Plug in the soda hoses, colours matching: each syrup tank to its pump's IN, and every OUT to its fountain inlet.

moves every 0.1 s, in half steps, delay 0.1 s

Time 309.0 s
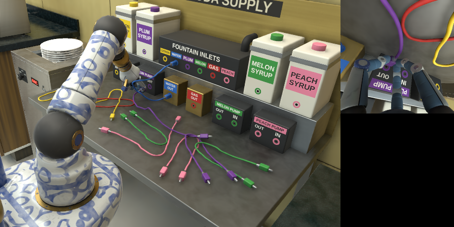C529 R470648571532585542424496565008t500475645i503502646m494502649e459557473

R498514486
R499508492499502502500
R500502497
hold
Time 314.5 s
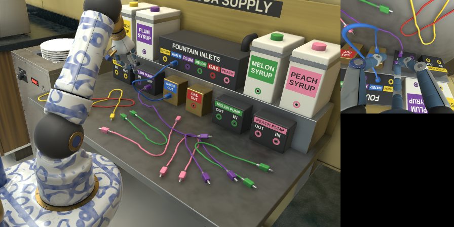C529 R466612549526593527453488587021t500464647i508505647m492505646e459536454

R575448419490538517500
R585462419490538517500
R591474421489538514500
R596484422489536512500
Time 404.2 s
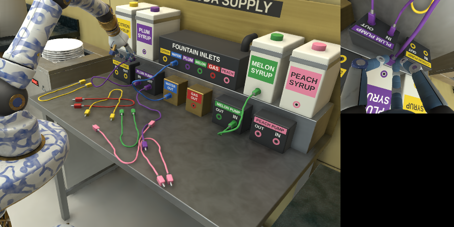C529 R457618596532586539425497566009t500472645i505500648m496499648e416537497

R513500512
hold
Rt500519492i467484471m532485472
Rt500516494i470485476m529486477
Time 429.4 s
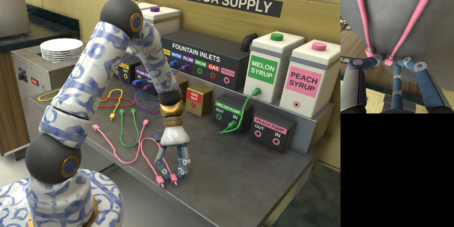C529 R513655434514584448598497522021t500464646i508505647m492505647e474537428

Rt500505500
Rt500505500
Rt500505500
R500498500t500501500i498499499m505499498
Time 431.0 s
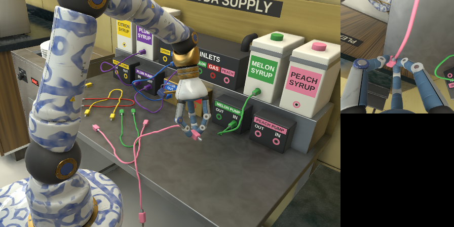C529 R525613433519593469575506565008t500474645i504501646m495501647e461520400

R562492491515424506500
R560502493516422502500
R560512497514422498500
R560520500513422492500
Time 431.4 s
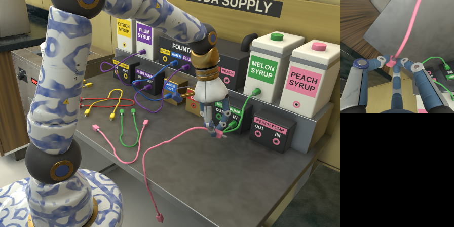C529 R538611432524597493529500596008t500474645i504501646m495501647e461519394

R556528505512424487500
R554534508512426484500
R553540512510426480500
R556546519511428476500
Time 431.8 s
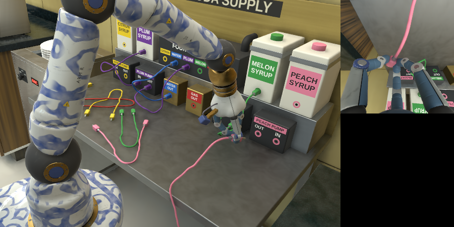C529 R551616433528595516473491596008t500474645i504501646m495501647e467520392

R555554526510432473500
R558564533509442474500
R562576547506464482500
R567584560
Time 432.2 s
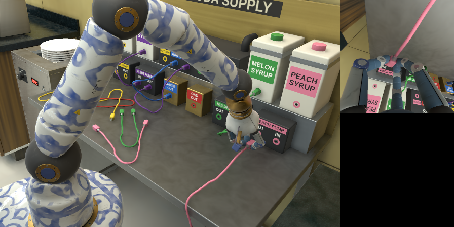C529 R563628439531587537430495571008t500474645i504501646m495501647e483526387

R568586573
R566580575
R562562571
R552540564
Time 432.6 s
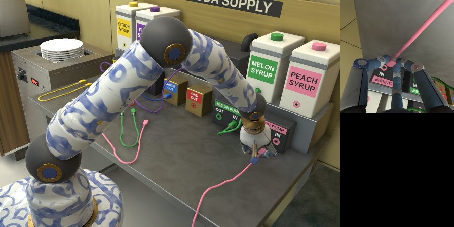C529 R578645452531586540426496567008t500474645i504501646m495501647e502541395

R536522549
R522510531
R509502514t500523489i470484472m532483471
R504500505501500498500t500517493i475487480m526486479
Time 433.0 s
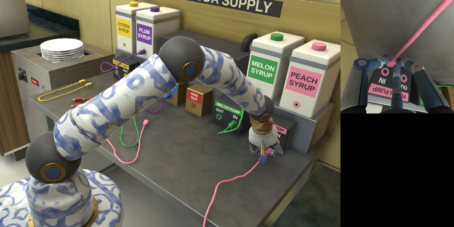C529 R587651462532586540426496567008t500474645i504501646m495501647e508551403

hold
hold
hold
hold
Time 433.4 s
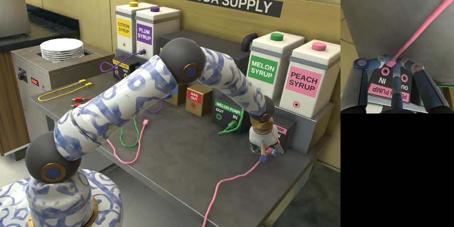C529 R587651463532586540426497567009t500473645i504501646m494501647e508552403

hold
hold
hold
hold
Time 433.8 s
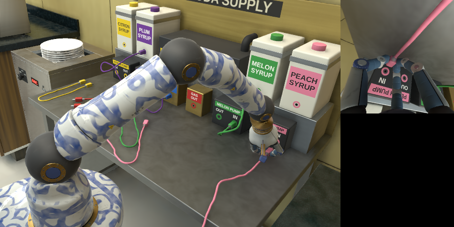C529 R587651463532586540426497567009t500473645i504501646m494501647e508552403

hold
hold
hold
hold
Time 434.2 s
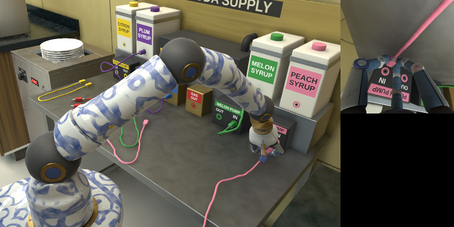C529 R587651463532586540426497567009t500473645i504501646m494501647e508552403

hold
hold
hold
hold
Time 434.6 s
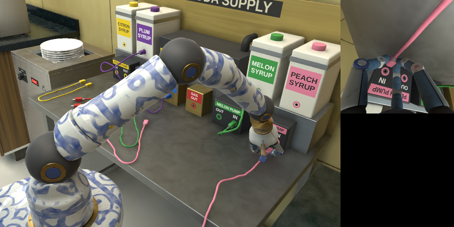C529 R587651463532586540426497567009t500473645i504501646m494501647e508552403

hold
hold
hold
hold
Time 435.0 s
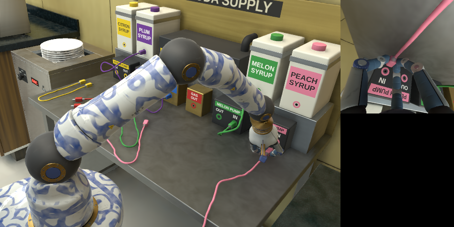C529 R587651463532586540426497567009t500473645i504501646m494501647e508552403

hold
R503486510498500503500
R506476519494500505500
R509482522495500504500
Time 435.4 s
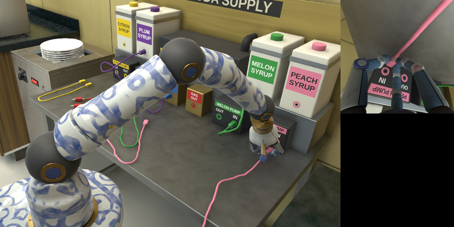C529 R587650464531586540426496567009t500473645i504501646m494501647e508552404

R512494517
R515500514
R512500514
R510500513
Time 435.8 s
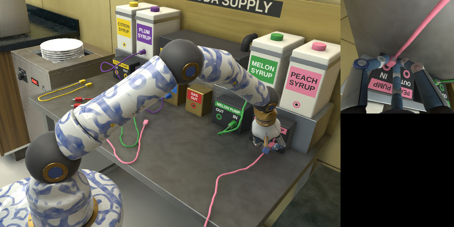C529 R590648467530588538426496567009t500473645i504501646m494501647e508554408

R510500513
R510498513
R509498514
R513500520t500519492i474487478m528486477
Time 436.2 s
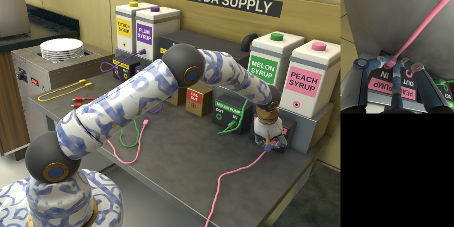C529 R592648470530588538426496567009t500473645i505501646m495501647e509557410

R515500526t500522490i471485474m531484473
R512500524t500525488i468484470m533483469
R510502520t500526487i467483468m534482467
R507498518m533482468
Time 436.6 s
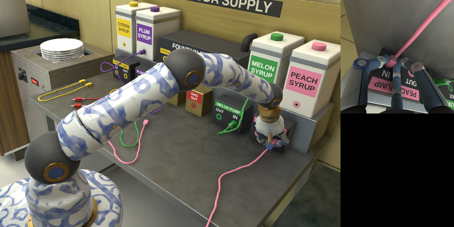C529 R594648472530588537426496568009t500473645i505500646m496501647e510560413

R506498515
R501498506
R498498496
R496498495i467484469
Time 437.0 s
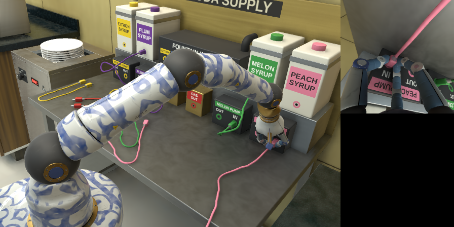C529 R594648472530588537427497568009t500473645i505500646m496501646e510560413

hold
hold
hold
Rt500506497i482492486m520491484
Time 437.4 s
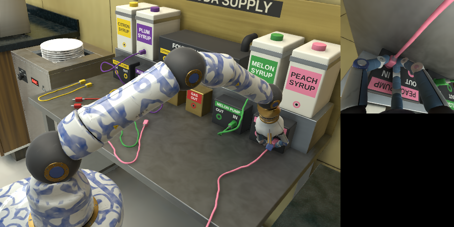C529 R594648472530588538426497567008t500473645i505501646m495501647e510559412

Rt500492500i504504501m496504500
Rt500489500
Rt500489500
Rt500496500m499502500
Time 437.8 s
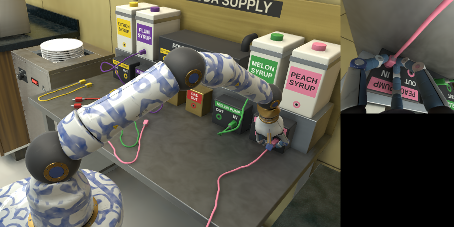C529 R594648472530588538426497567016t500467645i507502646m492503647e510559412

Rt500501501
Rt500503501
hold
hold
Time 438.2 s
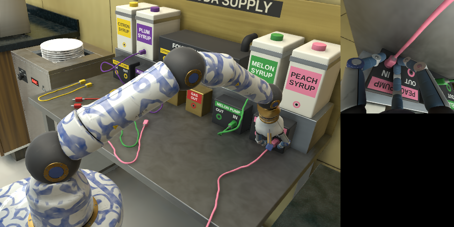C529 R594648472530588538426497567021t500464646i508504647m491505647e510559411

hold
R491482496
R481462488500504503500
R466450469500516510500
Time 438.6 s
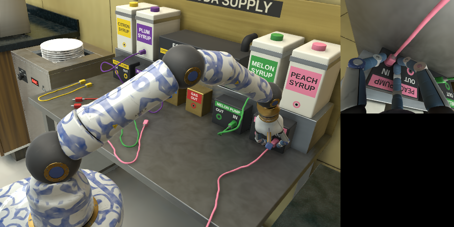C529 R592645471530588538426496567021t500465646i508504647m491505647e510558411

R453452450497530518500
R445460436496542522500
R443470430495552526500
R443478427494560528500
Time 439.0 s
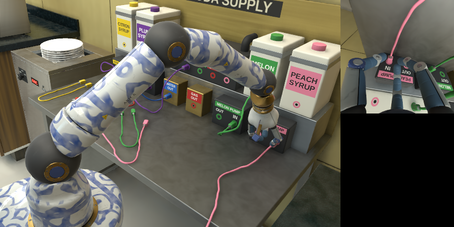C529 R582636460527591530446489583021t500465646i508504647m491505647e501545409

R443482430492562527500
R443482430490562523500
R446482429490564520500
R442482427490564517500e450472510
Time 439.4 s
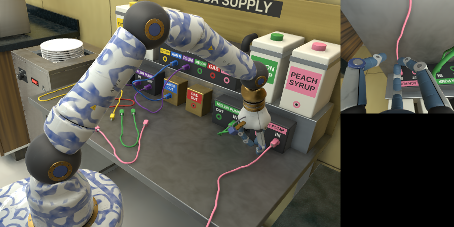C529 R570632444521597514490487599021t500465646i508504647m491505647e490536409

R439482424489560514500
R434478418489552512500
R432478411491540508500
R428478406494524505500
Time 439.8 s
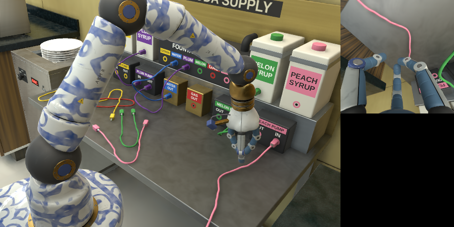C529 R556627427516599501531494595021t500465646i508504647m491505647e478529408

R428476403
R433478412
R444484428
R462490451
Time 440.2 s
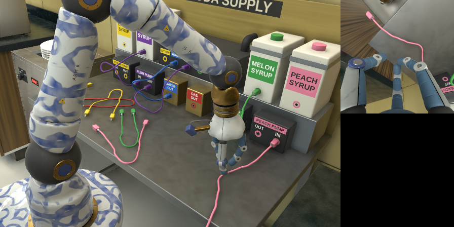C529 R541623409515599499538496593021t500465646i508504647m491505647e465520396

R477494470
R491498486
hold
hold
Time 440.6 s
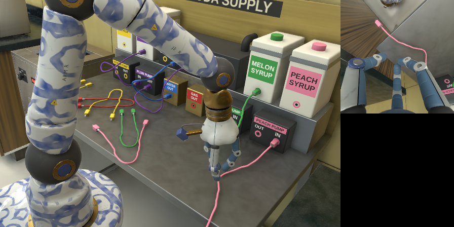C529 R537622403514599498537496593021t500465646i508504647m491505647e459518391

hold
R496512485
R492524471502506501500
R490528467506528502500
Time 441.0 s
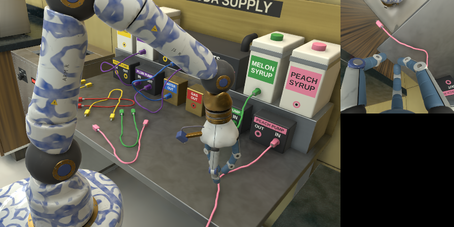C529 R537624401514599498538497592021t500465646i508504647m491505647e460518391

R490526470510550500500
R490524473512566501500
R494522475515574504500
R494522478514574505500
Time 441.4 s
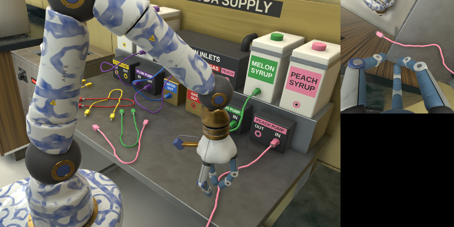C529 R534629395513599500571491570021t500465646i508504647m491505647e461518390

R493520480514574505500
R493518480514576505500
R493520480512576507500
R496522479512574507500
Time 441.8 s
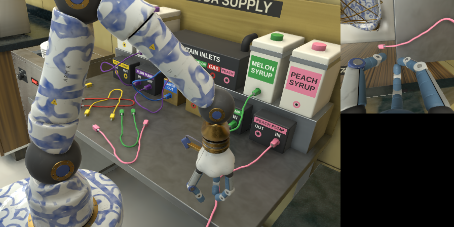C529 R533634390510599504597489520021t500465646i508504647m491505647e463519391

R496522479511574506500
R492526474510576507500e522508517
R490532470511570508500
R488546463506544505500
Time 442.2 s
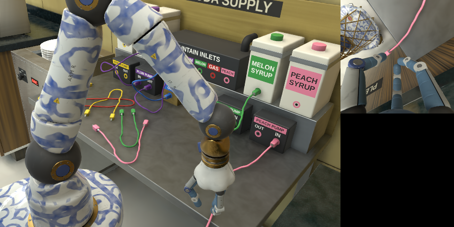C529 R531639385508599507593495464021t500465646i508504647m491505647e468520393

R487554458
R491546468
R495530484
R496516495500500500500
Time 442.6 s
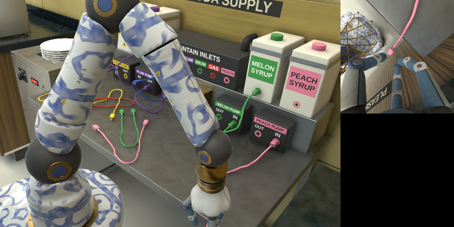C529 R529649378507599508588497453021t500465646i508504647m491505647e476524394

hold
hold
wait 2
R500512503
R502526504
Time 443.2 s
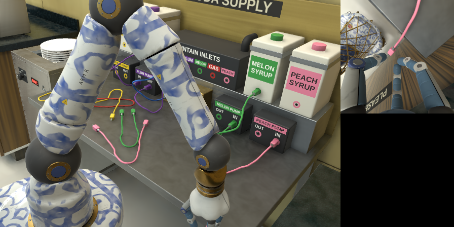C529 R529650378507599508588497452021t500465646i508504647m491505647e477524394

R504538505
R501544506502498501500
R500544503
R502538501
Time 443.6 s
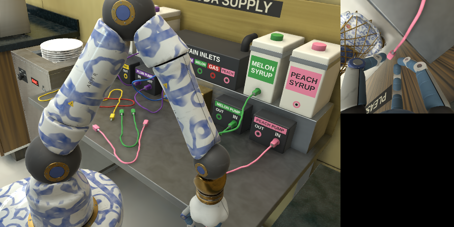C529 R529658379507599508588498453021t500465646i508504647m491505647e484528394

R502528501
R500518500
hold
hold
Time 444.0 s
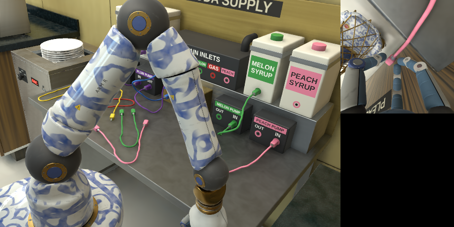C529 R529664379506599508588498453021t500465646i508504647m491505647e490531393

hold
R499506502
R498512503
hold
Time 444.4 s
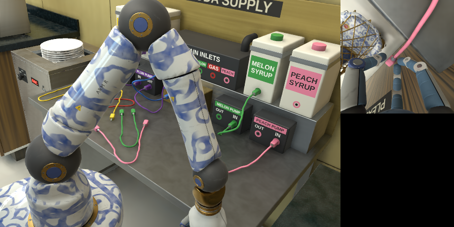C529 R529665379506599508588498453021t500465646i508504647m491505647e490531393

R500502500
hold
R500500500
Rt500502501i497498500m503499500
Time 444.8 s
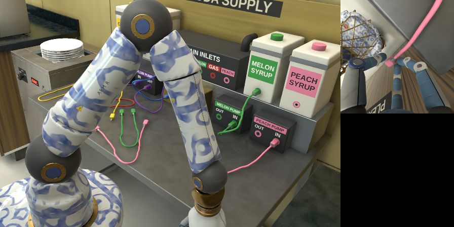C529 R529666379506599508588498453021t500465646i508504647m491505647e491532393

Rt500504501i495498500m504498500
Rm504498500
Rt500506500m504498500
Rt500506499
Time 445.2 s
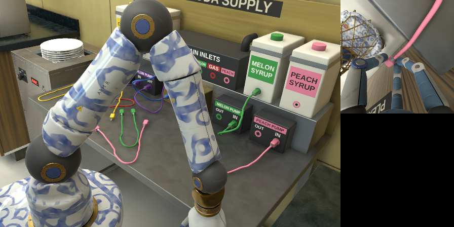C529 R529666379507599508588498453016t500468647i506503648m493504648e491532393

Rt500503500
Rt500511496i483491489m515492490
Rt500521491i471484477m527485478
R500498500t500528485i464479464m534481466
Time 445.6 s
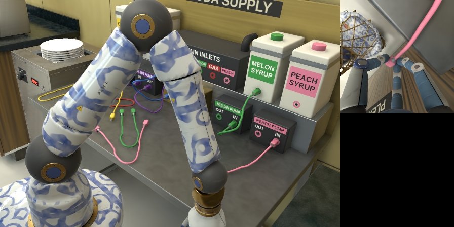C529 R529666379507599508588498453011t500472646i506503648m495502647e491532393

R500492500t500527486i465480465
R500484500i464480466m534482468
R498476499
R498472499
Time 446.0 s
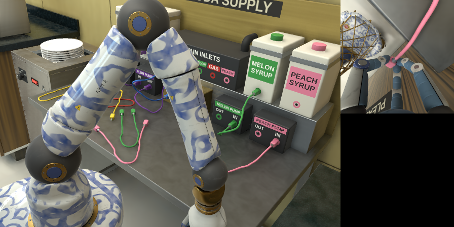C529 R529664379507599508588498453008t500474645i505502647m496502646e490531393

R500480500
hold
hold
hold
R500496500
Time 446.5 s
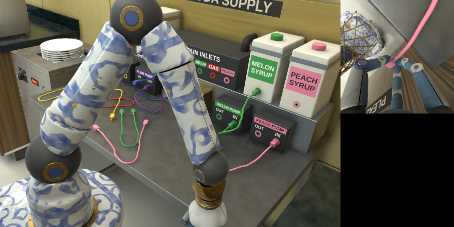C529 R529661379507599508588498453008t500474645i505502648m496502646e486529394

R500490500
R496482505
R494474511497500500500
R494464521488494503500
